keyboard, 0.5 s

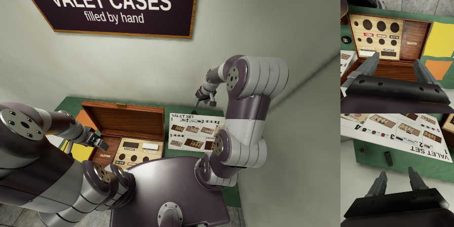R 189 540 457, -5 99 15, -94 0 -33, 59. L -361 544 189, -1 100 1, -98 -1 21, 94. Base. Head -8 55. Camera 1669, 0 82 57, 100 0 0

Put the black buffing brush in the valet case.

R> d26 f30 w68 i2 j1
